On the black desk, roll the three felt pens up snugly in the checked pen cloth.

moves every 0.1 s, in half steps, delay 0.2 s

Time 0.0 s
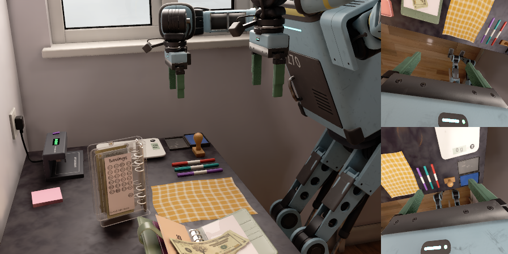C519 R489585583500600500476500597110e500539659 L543563496501600500477500597110e608501456

hold
B500501500
B500505498
B499509497
B499514495
B499519494
B499523492
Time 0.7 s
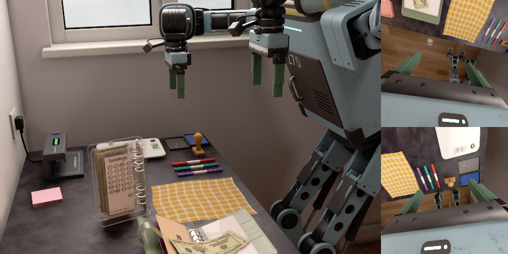C519 R489585581500600500477500597110e502539657 L543563495501600500477500597110e608501453

B498526491
B498529490
B498532490
B498535489
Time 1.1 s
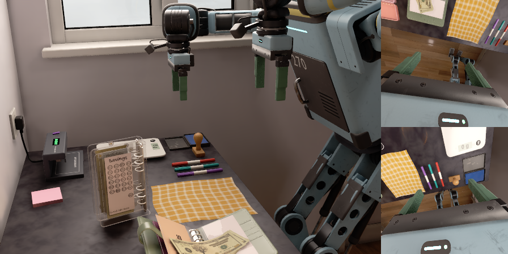C519 R492585574500600500479500598110e506539649 L544563486501600500480500598110e607501443

B498537488
B498537487
B497538487
B497538487
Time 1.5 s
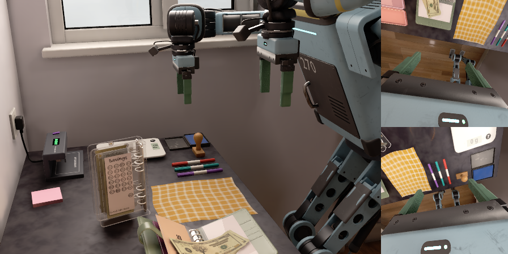C519 R496585564500600500482500598110e513539638 L544563474501600500483500599110e606501428

B498537488
B498536488
B498535489
B498532489
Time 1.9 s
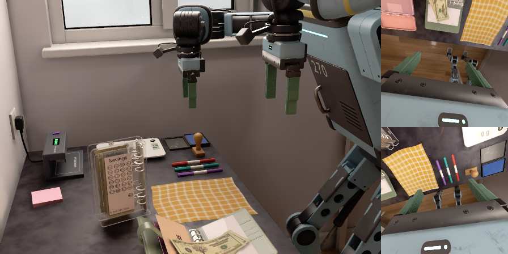C519 R499585552500600500486500599110e519539626 L544563461501600500487500599110e605501413

B498529490
B498526491
B499523493
B499518494
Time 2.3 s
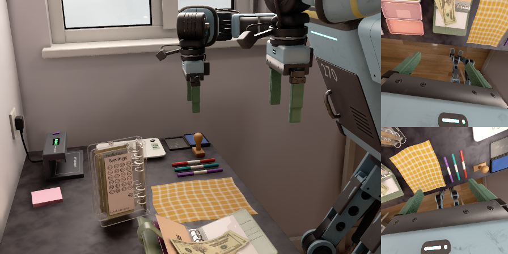C519 R502585543500600500489500599110e524539616 L544563450501600500490500599110e603501401

B499514495
B499509497
B500505498
hold
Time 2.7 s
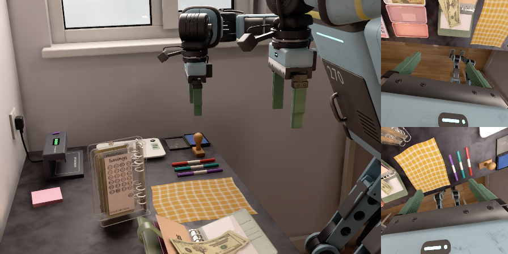C519 R503585538500600500491500600110e526539612 L544563445501600500491500600110e602501396

hold
hold
hold
hold
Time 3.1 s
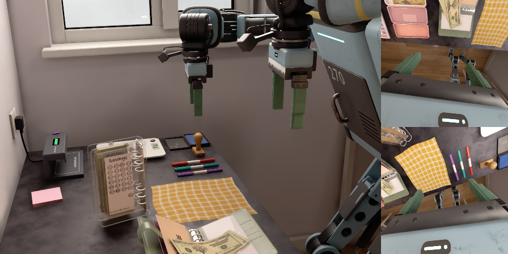C519 R503585538500600500491500600110e526539611 L543563444501600500492500600110e602501395

hold
hold
hold
L501500498
L501500494500498500500
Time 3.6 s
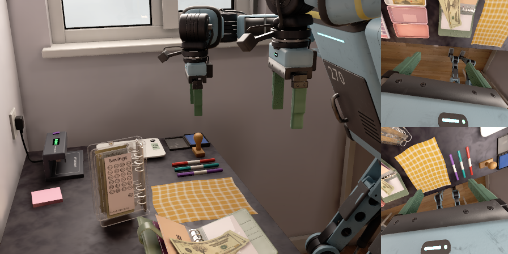C519 R503585538500600500491500600110e526539611 L543563444501600500492500600110e602501395

L500500488502494501500
L500500484502492501500e515506495
L501502479501490503500e518506494
L501502475501488503500e521510492
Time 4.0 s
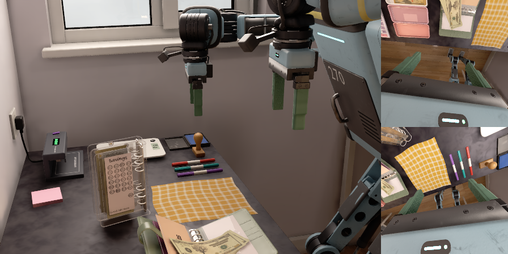C519 R503585537500600500491500600110e526539611 L544563442500600501488500599110e604502394

L503504472503488502500e525516490
L505506468503486502500e526522488
L505508465503484502500e530526486
L505512465505482503500e529528487
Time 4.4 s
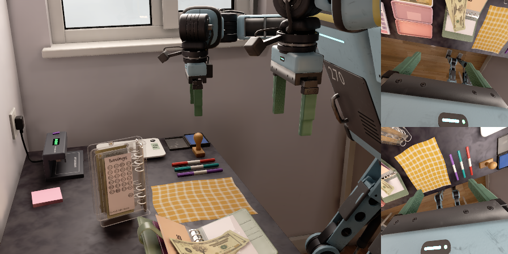C519 R503585538500600500491500600110e526539611 L544564436498600502479497598110e609506391

L506514466506482501500e530534486
L507516469508482502500e527542486
L505522473509482501500e524544487
L502526478509484501500e520550486
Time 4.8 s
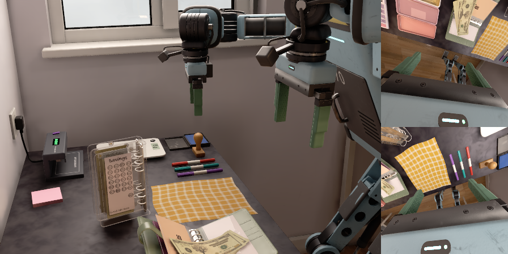C519 R503585538500600500491500600110e526539611 L546567429496600507466492594110e615513388

L503530483510486499500e517554487
L499532490512486500500e511556490
L495534497512488500500e505558491
L492536505510490499500e494560494
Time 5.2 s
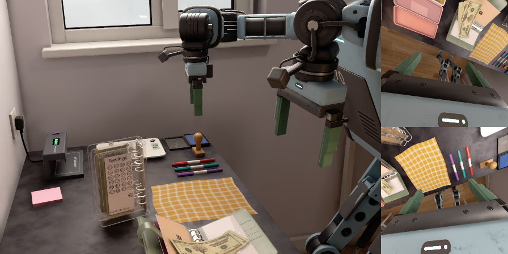C519 R503585537500600500491500600110e526539611 L546573425495599514456485588110e619525385

L490538513511494497500e483558497
L486538522511498497500e478558498
L482536529509500496500e472554499
L476532535508502498500e459552505
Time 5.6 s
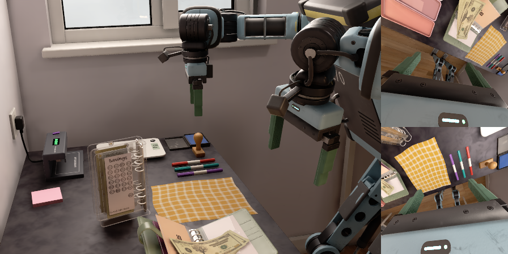C519 R503585538500600500491500600110e526539611 L544582428496597522451478585110e616538385

L475530541507504497500e456546506
L475528545504506498500e453538508
L473524547501508498500e446534512
L472518549498510499500e445528513
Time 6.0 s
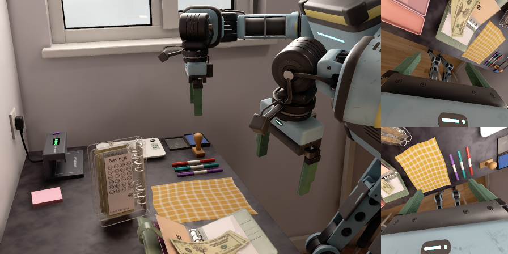C519 R503585537500600500491500600110e526539611 L539588437498596527453475585110e607548386

L474516550497512498500e441520516
L475510548496512500500e439508519
L475508545493512500500e442502518
L476506544490512501500e441496520
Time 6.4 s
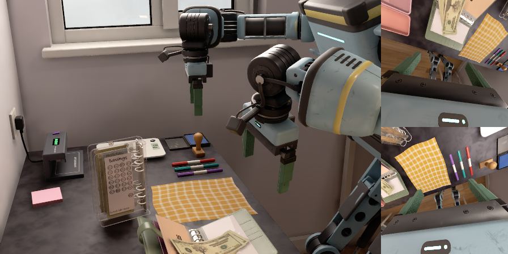C519 R503585537500600500491500600110e526539611 L534591446501597525459477588110e597552389

L479504539490512501500e445492520
L482502533490510501500e451488519
L481500531487510502500e452484520
L484498526486510503500e457482521
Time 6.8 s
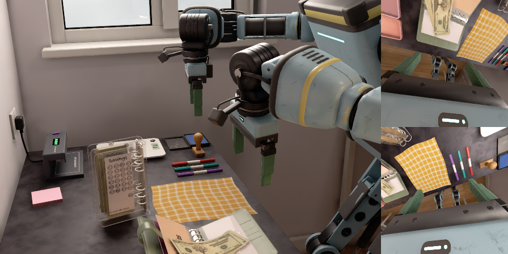C519 R503585538500600500491500600110e526539611 L528593455503598517468485594110e582551394

L485496521488508504500e462480519
L487498518489506503500e466480517
L487498513489506503500e473482514
L489496510489506503500e474482515
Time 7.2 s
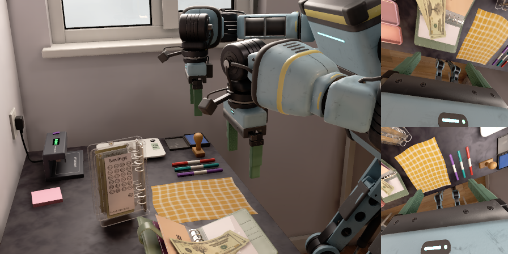C519 R503585538500600500491500600110e526539611 L525592460502600509474492596110e576548397

L493496507492504502500e481486512
L494498506494504501500e485490509
L495500504e491492506
L496500502497500501500
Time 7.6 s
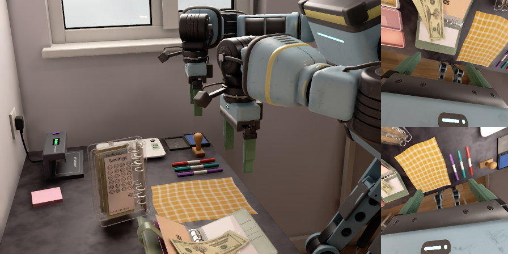C519 R503585538500600500491500600110e526539611 L523592462500600501478499598110e569543400

hold
hold
hold
R501502503 L499500502500500500484
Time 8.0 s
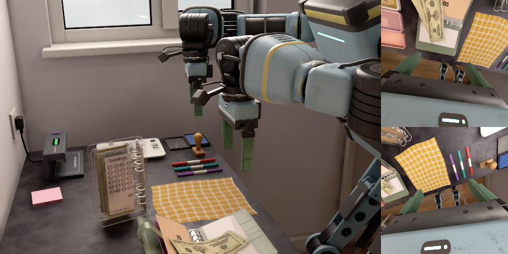C519 R503585538500600500491500600110e526539611 L523592462500600500478500598110e569543401

R501516517500496500500 L488510509
R501534536500492500500 L474522519500500500471
R501554557500490500500 L457536532
R500570568500492500500 L445544537502502501481
R501584567500492500500 L439552535
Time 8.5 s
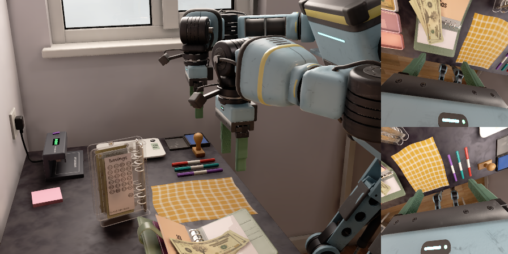C519 R503590543500600500487500599110e528542618 L519595465500600500478500598077e564545405

R502592558500490500500 L439556531500500500481
R502598546500490500500 L438560528
R500598535500492500500 L440562522502500501481
R501590522500492500500 L447558514e475518536
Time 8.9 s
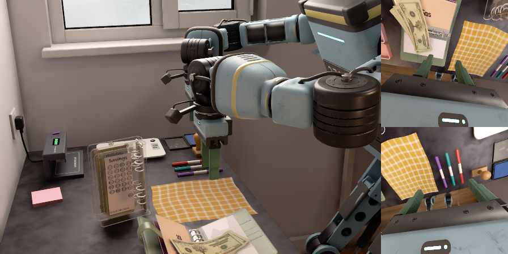C519 R503606555500600500482500598110e532549627 L508605472500600500479500598047e557550412

R500578512502492501500 L458548507
R500558504502494501500 L470534503499500502500
R501538503500498500500 L481526500
R500518500 L490512501
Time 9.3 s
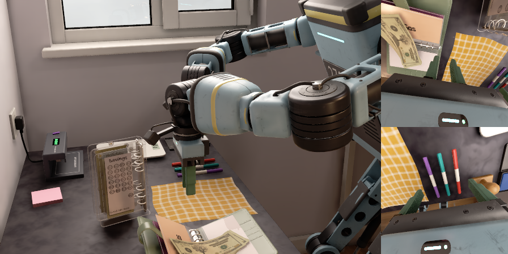C519 R503627560500600500475500597110e535559629 L496618475500600501479499598028e550555422

R500506500 L497504501
hold
hold
R498520499500502500500
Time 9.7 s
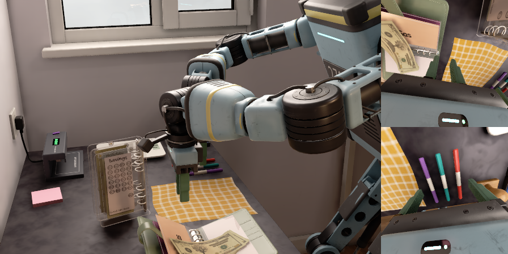C519 R503630560500600500475500597110e536560629 L494620475500600500479500598028e550556423

R496538500500504500500
R497542498500504500500
R498530499
R500522500
